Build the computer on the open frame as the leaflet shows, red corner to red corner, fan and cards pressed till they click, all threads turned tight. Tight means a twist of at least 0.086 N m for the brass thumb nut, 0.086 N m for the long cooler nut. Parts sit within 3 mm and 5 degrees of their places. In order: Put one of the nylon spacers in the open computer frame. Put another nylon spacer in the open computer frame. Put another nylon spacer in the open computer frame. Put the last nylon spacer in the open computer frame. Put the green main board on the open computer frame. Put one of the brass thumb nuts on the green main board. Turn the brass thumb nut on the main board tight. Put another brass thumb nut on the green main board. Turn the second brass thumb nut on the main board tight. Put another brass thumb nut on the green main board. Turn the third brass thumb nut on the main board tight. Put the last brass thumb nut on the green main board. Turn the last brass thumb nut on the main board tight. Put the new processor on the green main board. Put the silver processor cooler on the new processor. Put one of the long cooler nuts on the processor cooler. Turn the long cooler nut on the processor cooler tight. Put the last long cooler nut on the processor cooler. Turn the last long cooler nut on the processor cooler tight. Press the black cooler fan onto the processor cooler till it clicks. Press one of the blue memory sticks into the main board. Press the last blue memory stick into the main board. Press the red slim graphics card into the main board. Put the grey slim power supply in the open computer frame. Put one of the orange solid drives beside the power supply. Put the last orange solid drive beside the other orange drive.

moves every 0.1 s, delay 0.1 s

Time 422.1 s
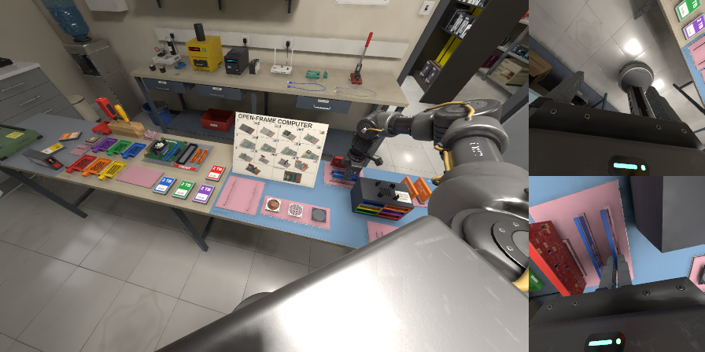C550 R601663381500600500475500403005e618560332 L365571288500600500593500537110e370492226

R491457496500498500500
R485463494499497500500
R478472490499495500500
R470480487500493500500e498488501
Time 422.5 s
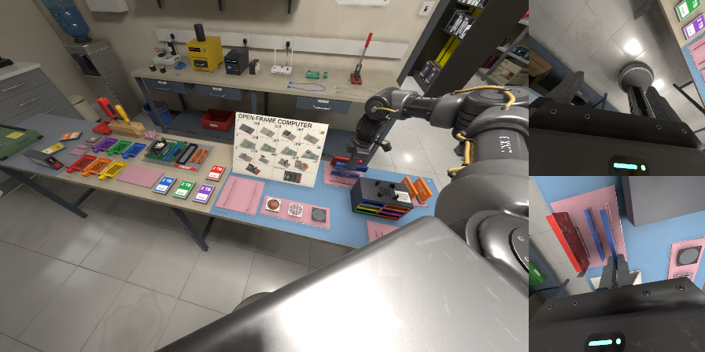C550 R597644380500600500477500403005e622552330 L365571288500600500593500537110e370492226

R462488484500491500500
R457493482499490500500
R453497480499490500500
R451500479500489500500e480490514
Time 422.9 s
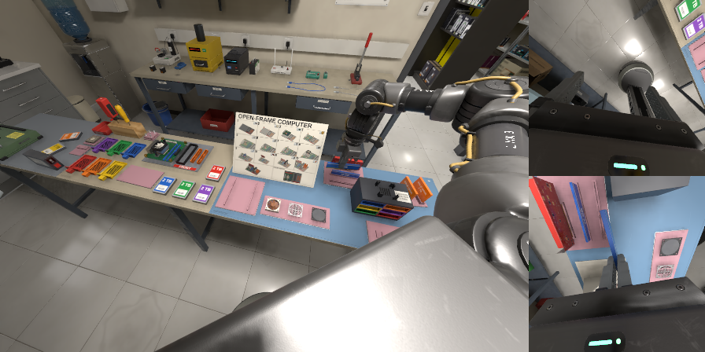C550 R582638374500600500490500401005e620549332 L365571288500600500593500537110e370493226

R450501479500488501500e475489516
R451499479499489501500e472493517
R451500478499489500500
R452501479500489500500
